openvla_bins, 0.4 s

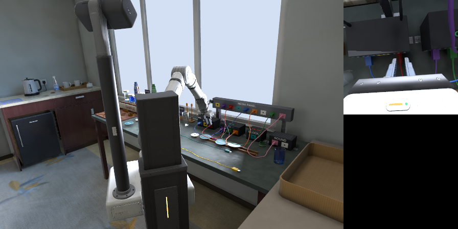R 281 66 1591, 34 78 53, 69 19 -70, 21. Base. Camera 615, -6 -95 -30

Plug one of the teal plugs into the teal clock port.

132 117 80 130 179 145 68 128 128 128
